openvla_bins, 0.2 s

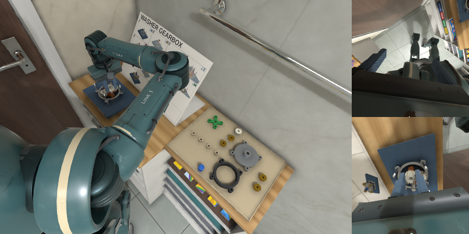R -272 -124 785, -7 57 82, -73 52 -43, 24. L -609 -132 310, -8 57 82, 100 3 7, 110. Base. Camera 679, 8 -57 -82

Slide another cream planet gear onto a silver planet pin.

128 130 131 128 128 128 31 128 128 128 128 128 128 255 128 128 128
